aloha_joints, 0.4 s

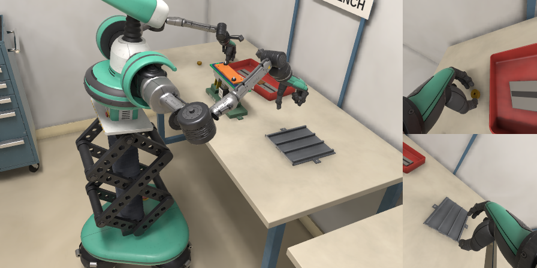R joints 93 88 -65 109 82 -74 22, 491 -410 1074, 1 0 -100, 100 -1 1, 65, tips 15 6 125, 24 86 126, 6 87 125, -10 40 66, -21 39 59. L joints 98 45 -102 70 58 -65 75, 675 355 886, 0 0 -100, -77 -63 0, 32, tips 15 -24 124, 23 -70 125, 6 -71 125, -10 -40 65, -21 -39 59. Torso joints 231. Base. Camera -279 -1309 1750, 35 73 -58, 91 -41 2
[1.710, 0.783, -1.776, 1.214, 1.009, -1.137, 1.314, 0.33, 0.015, -0.024, 0.124, 0.023, -0.070, 0.125, 0.006, -0.071, 0.125, -0.010, -0.040, 0.065, -0.021, -0.039, 0.059, 1.620, 1.539, -1.127, 1.906, 1.439, -1.299, 0.388, 0.68, 0.015, 0.006, 0.125, 0.024, 0.086, 0.126, 0.006, 0.087, 0.125, -0.010, 0.040, 0.066, -0.021, 0.039, 0.059, 0.231, 0.000, 0.000, 0.000]

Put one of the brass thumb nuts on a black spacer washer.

[1.700, 0.774, -1.812, 1.202, 1.009, -1.100, 1.338, 0.36, 0.015, -0.022, 0.124, 0.023, -0.071, 0.125, 0.006, -0.072, 0.125, -0.010, -0.041, 0.066, -0.021, -0.039, 0.060, 1.621, 1.540, -1.126, 1.906, 1.440, -1.300, 0.388, 0.68, 0.016, 0.006, 0.125, 0.024, 0.086, 0.126, 0.006, 0.087, 0.125, -0.010, 0.040, 0.066, -0.021, 0.039, 0.058, 0.231, 0.000, 0.000, 0.000]
